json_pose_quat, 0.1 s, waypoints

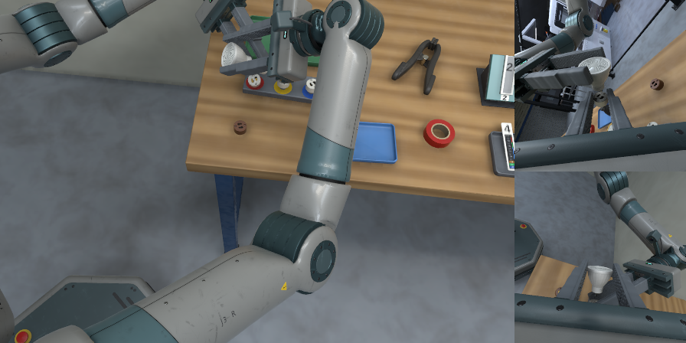R 644 58 193, -30 72 -63, 71 61 36, 48. L 693 34 151, -24 -94 -26, -43 34 -83, 27. Camera 273 -370 845, 33 30 -89, 72 -70 3
{"right": {"position": [0.644, 0.058, 0.193], "rotation": [0.291, -0.307, -0.848, -0.319], "gripper": 0.048}, "left": {"position": [0.693, 0.034, 0.151], "rotation": [0.229, 0.111, -0.787, 0.562], "gripper": 0.027}}

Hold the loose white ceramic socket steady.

{"right": {"position": [0.651, 0.054, 0.188], "gripper": 0.039}, "left": {"position": [0.694, 0.035, 0.151], "rotation": [0.228, 0.116, -0.786, 0.563], "gripper": 0.018}}
